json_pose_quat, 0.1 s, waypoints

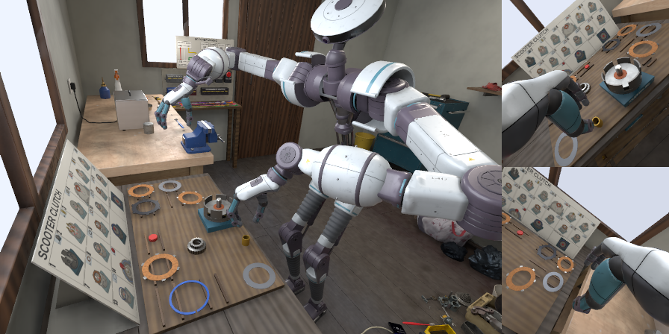R 600 -367 286, 0 1 -100, 100 0 0, 86, tips 22 5 153, 30 111 155, 6 112 154. L 545 147 114, 1 0 -100, -93 36 -1, 36, tips 21 -30 153, 30 -86 155, 6 -86 154. Base. Camera 953 734 647, -51 -74 -44, -84 53 8
{"right": {"position": [0.600, -0.367, 0.286], "rotation": [0.003, -0.709, -0.705, -0.003], "gripper": 0.086, "thumb": [0.022, 0.005, 0.153], "index": [0.030, 0.111, 0.155], "middle": [0.006, 0.112, 0.154]}, "left": {"position": [0.545, 0.147, 0.114], "rotation": [0.003, -0.568, 0.823, -0.002], "gripper": 0.036, "thumb": [0.021, -0.030, 0.153], "index": [0.030, -0.086, 0.155], "middle": [0.006, -0.086, 0.154]}, "base": [0.000, 0.000, 0.000]}

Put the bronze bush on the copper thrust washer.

{"right": {"rotation": [0.003, -0.710, -0.704, -0.003], "gripper": 0.085}, "left": {"position": [0.545, 0.147, 0.102], "index": [0.030, -0.085, 0.155]}}
